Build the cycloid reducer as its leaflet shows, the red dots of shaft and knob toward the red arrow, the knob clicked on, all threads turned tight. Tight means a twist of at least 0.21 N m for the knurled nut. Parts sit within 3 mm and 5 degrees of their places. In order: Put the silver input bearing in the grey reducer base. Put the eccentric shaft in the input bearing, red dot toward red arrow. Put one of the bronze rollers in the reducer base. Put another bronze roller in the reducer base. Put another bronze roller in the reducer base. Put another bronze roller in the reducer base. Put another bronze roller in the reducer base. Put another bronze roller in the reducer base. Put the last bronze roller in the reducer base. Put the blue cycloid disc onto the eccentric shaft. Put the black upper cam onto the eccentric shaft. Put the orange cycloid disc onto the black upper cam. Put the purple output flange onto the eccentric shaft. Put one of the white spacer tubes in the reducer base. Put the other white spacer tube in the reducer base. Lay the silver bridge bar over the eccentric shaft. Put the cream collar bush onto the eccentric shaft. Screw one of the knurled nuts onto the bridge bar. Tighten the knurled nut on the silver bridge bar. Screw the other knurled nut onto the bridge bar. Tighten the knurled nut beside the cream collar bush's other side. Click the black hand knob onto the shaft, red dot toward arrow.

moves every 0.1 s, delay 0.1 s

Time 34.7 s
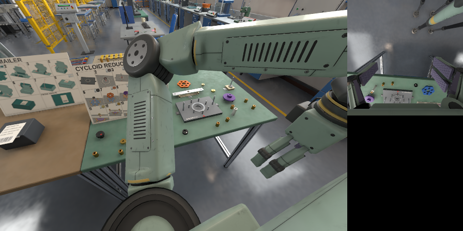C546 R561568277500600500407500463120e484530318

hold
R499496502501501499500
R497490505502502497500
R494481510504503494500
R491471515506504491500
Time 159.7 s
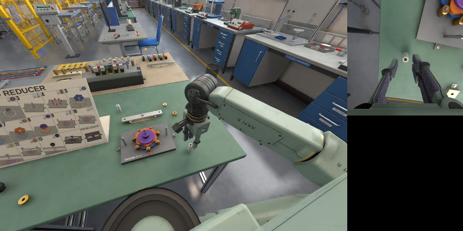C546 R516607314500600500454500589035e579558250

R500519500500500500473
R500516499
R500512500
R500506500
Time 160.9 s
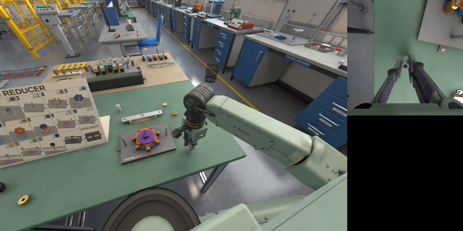C546 R516613314500600500454500589016e579562250

R484464511
R476466516
R469470521
R465475524
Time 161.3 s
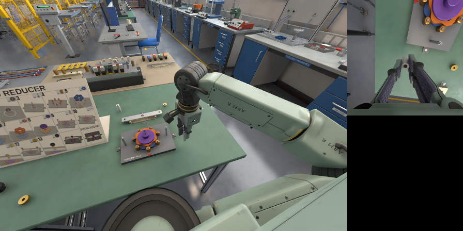C546 R507599320500600500454500589016e576553259

R464480525
R466487524e478482536
R471495520e480487529
R481504513
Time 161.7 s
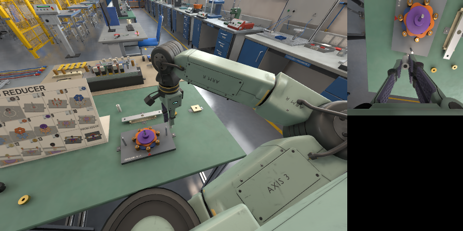C546 R492591330501600500454501589016e567543277

R492510506
R498507502
hold
hold
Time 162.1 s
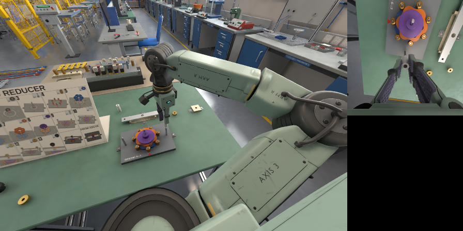C546 R489594333500600500454500589016e563543283

R500503499
R500505499
R500506500
R500505500
R500503500
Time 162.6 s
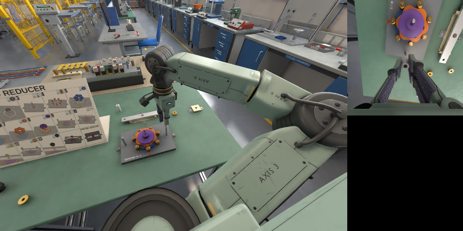C546 R489595333500600500454500589016e564543283

hold
hold
R500507500
R500515500
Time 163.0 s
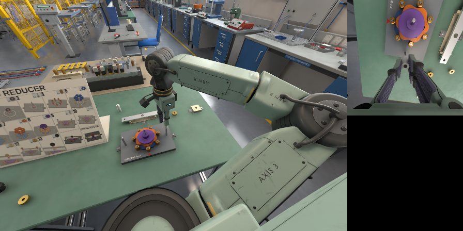C546 R489596333500600500454500589016e564544283

R500519500
R500520500
R500519500
R500520500
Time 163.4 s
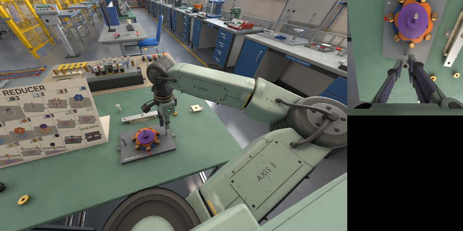C546 R489604333500600500454500589016e565547284

R500517500
R500513500500500500511
R500507500
hold
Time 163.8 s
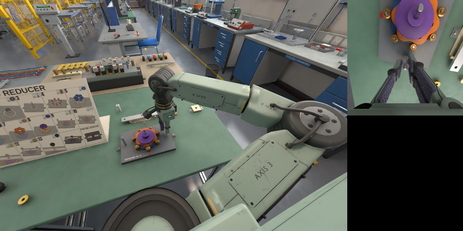C546 R489611333500600500454500589017e565550285

hold
hold
hold
R500490500
R499478500500500500509
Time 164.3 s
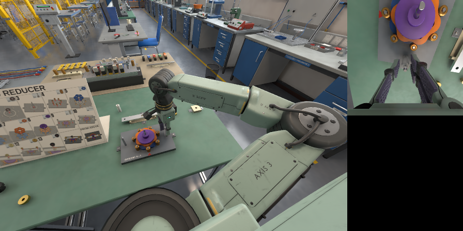C546 R489612333500600500454500589027e565551285

R498466502
R495461506
R484471518
R473486531500501500500
